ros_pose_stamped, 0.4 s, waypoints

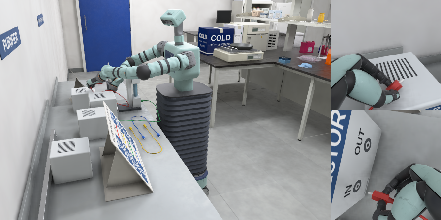R 579 -30 897, 62 70 -37, 2 -48 -88, 4, tips 14 25 91, 15 45 92, 5 38 53. L 651 -41 1017, 9 -64 -77, -99 -14 0, 3, tips 14 -28 105, 13 -50 105, 6 -38 53. Base. Camera 712 1757 1582, -29 -87 -39, -95 32 1
right_pose: {position: {x: 0.5787, y: -0.0299, z: 0.8970}, orientation: {x: -0.812, y: 0.159, z: -0.284, w: 0.484}}
right_gripper: {position: 0.0040}
right_thumb: {thumb_x: 0.0139, thumb_y: 0.0251, thumb_z: 0.0911}
right_index: {index_x: 0.0154, index_y: 0.0454, index_z: 0.0924}
right_middle: {middle_x: 0.0054, middle_y: 0.0379, middle_z: 0.0525}
left_pose: {position: {x: 0.6509, y: -0.0409, z: 1.0173}, orientation: {x: 0.708, y: -0.618, z: 0.258, w: 0.224}}
left_gripper: {position: 0.0026}
left_thumb: {thumb_x: 0.0142, thumb_y: -0.0284, thumb_z: 0.1046}
left_index: {index_x: 0.0133, index_y: -0.0496, index_z: 0.1053}
left_middle: {middle_x: 0.0059, middle_y: -0.0376, middle_z: 0.0528}
base: {forward: 0.0000, left: 0.0000, turn_left: 0.000}

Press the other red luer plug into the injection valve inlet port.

right_pose: {position: {x: 0.5790, y: -0.0300, z: 0.8974}, orientation: {x: -0.812, y: 0.164, z: -0.284, w: 0.482}}
right_gripper: {position: 0.0000}
right_thumb: {thumb_x: 0.0154, thumb_y: 0.0282, thumb_z: 0.0890}
right_index: {index_x: 0.0166, index_y: 0.0392, index_z: 0.0891}
right_middle: {middle_x: 0.0054, middle_y: 0.0368, middle_z: 0.0532}
left_pose: {position: {x: 0.6510, y: -0.0403, z: 1.0176}, orientation: {x: 0.706, y: -0.618, z: 0.262, w: 0.227}}
left_gripper: {position: 0.0000}
left_thumb: {thumb_x: 0.0144, thumb_y: -0.0351, thumb_z: 0.1025}
left_index: {index_x: 0.0143, index_y: -0.0432, index_z: 0.1034}
left_middle: {middle_x: 0.0059, middle_y: -0.0376, middle_z: 0.0537}
base: {forward: 0.0000, left: -0.0003, turn_left: 0.000}
